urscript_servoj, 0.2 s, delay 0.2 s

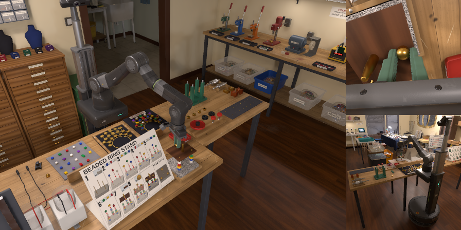R joints -12 63 43 0 74 114, 753 80 135, 0 0 -100, -98 21 0, 19. Torso joints 525. Base. Camera 1551 -652 1065, -62 54 -56, 65 76 1
servoj([-0.2068, 1.0989, 0.7461, 0.0020, 1.2980, 1.9911])
rq_move(211)
set_torso([0.525])
set_base([0.000, 0.000, 0.0000])

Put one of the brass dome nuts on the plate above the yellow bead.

servoj([-0.2018, 1.1068, 0.7324, 0.0012, 1.3033, 2.8972])
rq_move(225)
set_base([0.000, 0.000, -0.0001])
